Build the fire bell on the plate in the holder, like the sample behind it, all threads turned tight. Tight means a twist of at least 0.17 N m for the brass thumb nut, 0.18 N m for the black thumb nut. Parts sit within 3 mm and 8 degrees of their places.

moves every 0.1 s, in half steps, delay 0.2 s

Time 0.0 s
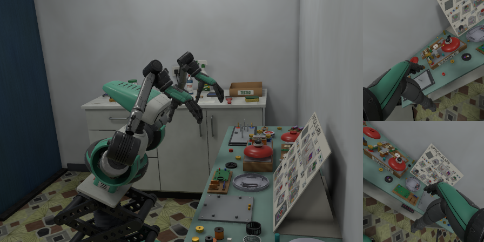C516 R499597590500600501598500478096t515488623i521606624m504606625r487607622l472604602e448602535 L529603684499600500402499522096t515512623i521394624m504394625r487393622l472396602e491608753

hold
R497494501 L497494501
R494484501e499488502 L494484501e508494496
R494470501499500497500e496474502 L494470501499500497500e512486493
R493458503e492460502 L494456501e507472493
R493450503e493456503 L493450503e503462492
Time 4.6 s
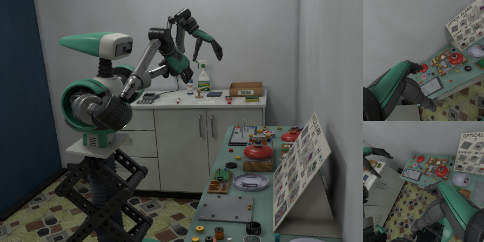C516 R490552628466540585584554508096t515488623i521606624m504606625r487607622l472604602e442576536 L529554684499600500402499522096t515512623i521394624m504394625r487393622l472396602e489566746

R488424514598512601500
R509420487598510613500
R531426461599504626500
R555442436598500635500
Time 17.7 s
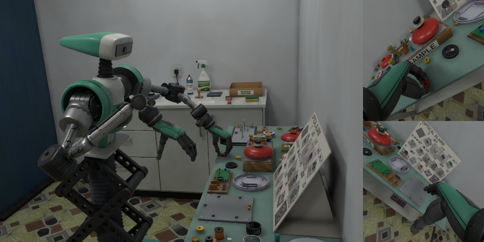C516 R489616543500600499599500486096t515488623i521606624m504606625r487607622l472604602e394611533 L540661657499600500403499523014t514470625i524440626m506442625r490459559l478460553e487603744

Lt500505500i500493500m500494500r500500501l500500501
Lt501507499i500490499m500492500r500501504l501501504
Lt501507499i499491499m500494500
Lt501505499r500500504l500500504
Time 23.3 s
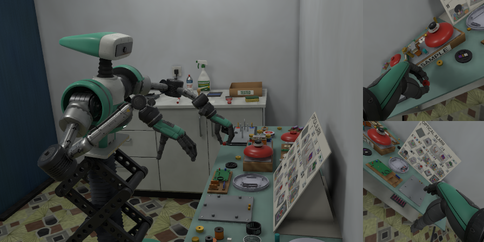C516 R489616543500600499599500486096t515488623i521606624m504606625r487607622l472604602e394610533 L544648669499600500401499513011t515466624i524440626m507441625r490457556l478459551e485596751

L536490608500476500500e463480545
L537490606500476500500e465482539
L537488606500476500500e468480534
L536490608502476501500
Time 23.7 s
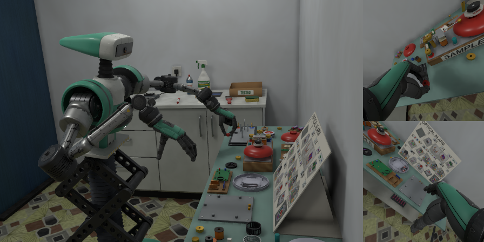C516 R489616543500600499599500486096t515488623i521606624m504606625r487607622l472604602e394610533 L552646691500600499400500496011t515466624i524440626m507441625r490457556l478459551e477592760

L536488608500476500500
L537486606500476500500
L536490608500474500500
L536488608501474498500
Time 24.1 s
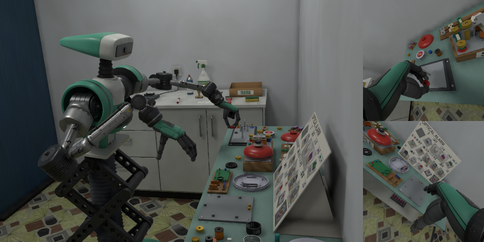C516 R489616543500600499599500486096t515488623i521606624m504606625r487607622l472604602e394611533 L559644713499600499402499479011t515466624i524440626m507441625r490457556l478459551e471589766

L537490606501476498500
L537490606500476500500
L536490605500476500500
L534498604500476500500
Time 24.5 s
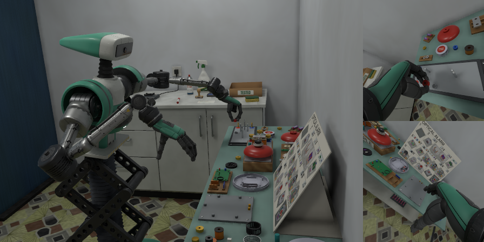C516 R489616543500600499599500486096t515488623i521606624m504606625r487607622l472604602e394611533 L566641735500600499407499462011t515466624i524440626m507441625r490457556l478459551e468588768

L532512596501476498500e505498496
L522532565
L512544529501494498500
L503536507t502486496
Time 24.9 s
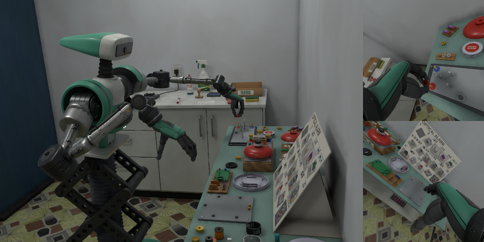C516 R489616543500600499599500486096t515488623i521606624m504606625r487607622l472604602e394611533 L572644754500600499414499449011t515466624i524440626m507441625r490457556l478459551e469588767

L500514500500500500500
hold
hold
hold
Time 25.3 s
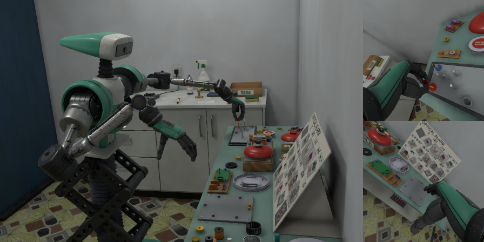C516 R489616543500600499599500486096t515488623i521606624m504606625r487607622l472604602e394611533 L573648755500600499414499449011t515466625i524440626m507441625r490457556l478459551e470589767

hold
L497506501502500501500
L496514499503500502500
L497516498
L498514499
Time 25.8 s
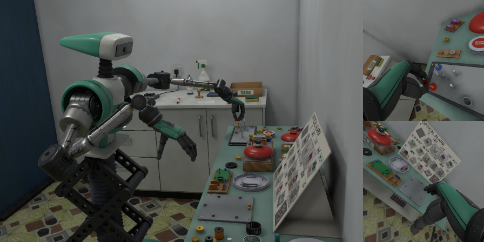C516 R489616543500600499599500486096t515488623i521606624m504606625r487607622l472604602e394611533 L572649755499600500414499449011t515466625i524440626m507441625r490457556l478459551e470589767

L500512500
L500512500
hold
L500502500
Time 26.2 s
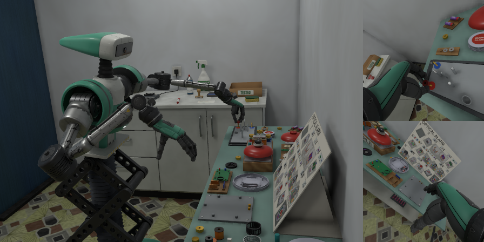C516 R489616543500600499599500486096t515488623i521606624m504606625r487607622l472604602e394611533 L572652755499600500414499449011t515466625i524440626m507441625r490457556l478459551e470590766

hold
hold
L500514500
L500528500
L500534500
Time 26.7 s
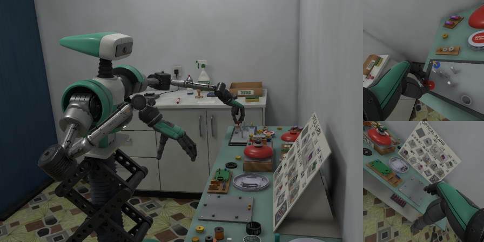C516 R489616543500600499599500486096t515488623i521606624m504606625r487607622l472604602e394611533 L572653755499600500414499449011t515466625i524440626m507441625r490457556l478459551e470590766

L500526500t501489497i499507498m499504499
L500514500t500496499i499502499m500501499
Lt500501500i500499500m500499500
Lt500501500i500498500
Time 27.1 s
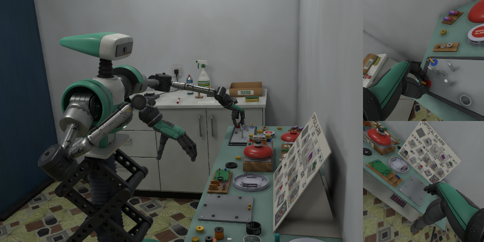C516 R489616543500600499599500486096t515488623i521606624m504606625r487607622l472604602e394611533 L572658755499600500414499449011t515466625i524440626m506441625r490457556l478459551e471592765

Lt500502500i500498500m500498500
Lt500503500i500498500m500498500
Lt500507500i500495500m500494500r500501501l500501501
Lt500507500i499494500r500501502l501502503
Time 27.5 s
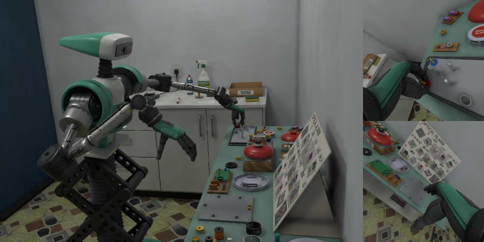C516 R489616543500600499599500486096t515488623i521606624m504606625r487607622l472604602e394611533 L572658755499600500414499449015t515468625i524437626m506439625r490457556l478459551e471592765

Lt500507500r500502506l501502505
Li499496500r500501504l500501504
Lr500503504
Lr500502503l500500502
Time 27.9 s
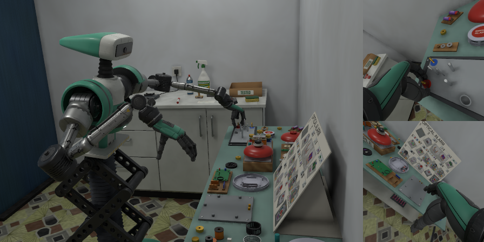C516 R489616543500600499599500486096t515488623i521606624m504606625r487607622l472604602e394611533 L572658754499600500414499449027t515475624i523432625m506434625r490459560l479461555e471592765

Lt501500500i500499500r500501503
Lr500500502l501500502
Lt500499500i501500500r500500502
Lr500499502l500500502
Lt500493498i500503499m500503499r500499501l500500501
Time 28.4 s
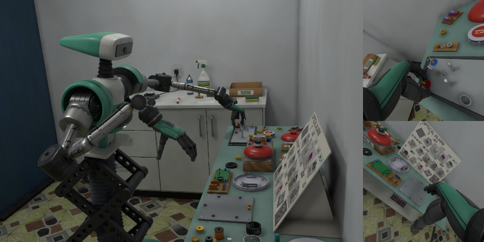C516 R489616543500600499599500486096t515488623i521606624m504606625r487607622l472604602e394611533 L572659755499600500414499449028t515475624i523431625m506434625r490461564l479461558e471592765

Lt501487497i499505499m500505498r500499498l500499498
Li499505499r500500497
Lt501491498i500504499m500504499r500500497l501499497e496514499
Lt499507502i501498501m500496502r500500502l500501503e494528498
Lt499508502m500495502r500500502l500501503e492532497
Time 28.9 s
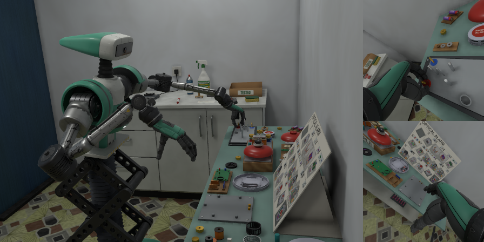C516 R489616543500600499599500486096t515488623i521606624m504606625r487607622l472604602e394611533 L572659754499600500414499449015t516467623i523436624m506438623r490460563l479460557e470593765

Lt499509502e493530496
Lt500505501r500500502e494530494
L499500502e496534492
Le494536491
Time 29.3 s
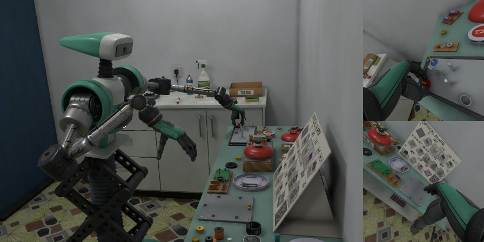C516 R489616543500600499599500486096t515488623i521606624m504606625r487607622l472604602e394610533 L572659754499600500414499449025t515474624i524434625m506434625r490460565l478461559e469599764

Le495538489
Lt500499500e494540487
L499500502e495542482
Lt500498500e497530486
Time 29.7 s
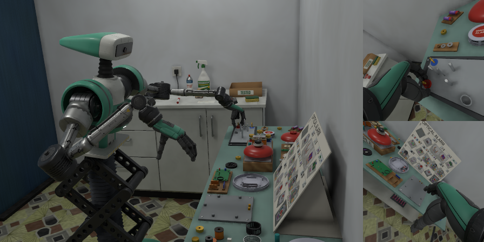C516 R489616543500600499599500486096t515488623i521606624m504606625r487607622l472604602e394611533 L572659754499600500414499449027t515475625i524434625m506434625r490460566l479461559e468607762

hold
hold
hold
L500472500
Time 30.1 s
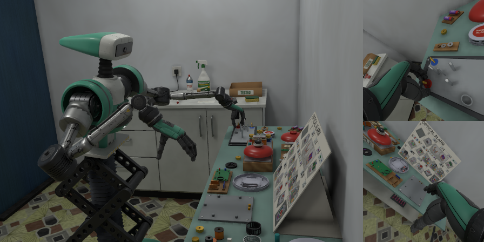C516 R489616543500600499599500486096t515488623i521606624m504606625r487607622l472604602e394611533 L572659755499600500414499449025t515473625i524434625m506434625r490460566l479461559e467610761

L500444500t500499499
L498418496
L491414489t500501500m500499500
L482430473500512500500t500501500
